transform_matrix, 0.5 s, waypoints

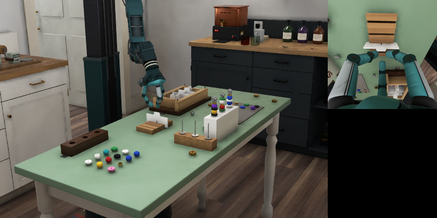R 354 -410 111, 2 8 -100, -69 73 4, 22, tips 0 -20 153, 16 9 153, -17 10 152. Base. Camera 980 -2064 644, -32 90 -30, 94 33 -2
matrix: -0.727 -0.686 0.022 0.354 -0.683 0.726 0.076 -0.410 -0.068 0.041 -0.997 0.111; gripper: 0.022; thumb: 0.000 -0.020 0.153; index: 0.016 0.009 0.153; middle: -0.017 0.010 0.152
base: 0.000 0.000 0.000

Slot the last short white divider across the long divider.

matrix: -0.741 -0.671 0.022 0.356 -0.668 0.741 0.068 -0.413 -0.062 0.036 -0.997 0.106; index: 0.016 0.010 0.153
